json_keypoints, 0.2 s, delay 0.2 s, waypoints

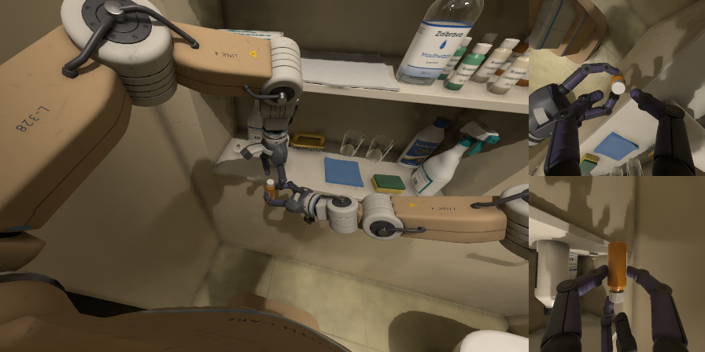R 443 84 67, 43 79 -44, -87 48 0, 19, tips 0 -18 145, 0 18 146. L 446 85 127, 0 0 -100, 73 69 1, 40, tips 0 29 146, 0 -28 146. Camera 98 19 524, 65 17 -74, 25 -97 0
{"right": {"points": [391.5, -10.5, 119.4, 460.7, 74.4, 66.7, 426.2, 93.5, 66.9], "thumb": [0.0, -17.9, 145.0], "index": [0.0, 18.2, 146.4]}, "left": {"points": [445.7, 84.3, 246.8, 467.9, 105.4, 127.0, 424.7, 64.4, 126.6], "thumb": [0.0, 28.5, 145.8], "index": [0.0, -27.7, 146.4]}}

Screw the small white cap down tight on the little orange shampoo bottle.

{"right": {"points": [392.3, -10.7, 120.3, 454.8, 78.0, 67.6, 433.1, 89.9, 67.8], "thumb": [0.0, 13.7, 127.1], "index": [0.0, -28.1, 114.8]}, "left": {"points": [446.1, 84.5, 228.0, 447.7, 114.7, 108.1, 445.1, 55.1, 107.9], "thumb": [0.0, 29.0, 145.8], "index": [0.0, -27.8, 146.4]}}
